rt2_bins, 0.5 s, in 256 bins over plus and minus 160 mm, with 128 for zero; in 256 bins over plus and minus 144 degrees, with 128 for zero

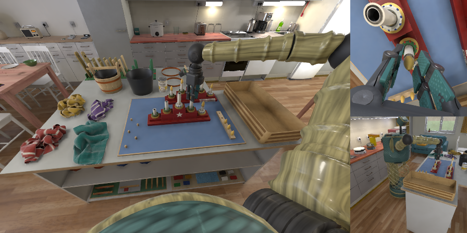R 669 -333 183, 1 0 -100, 54 -84 0, 27. Base. Head -20 43. Camera 128 -29 593, 69 -25 -68, -34 -94 0

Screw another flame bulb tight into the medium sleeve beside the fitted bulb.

0 128 129 128 128 128 126 230 128 128 128 128 128
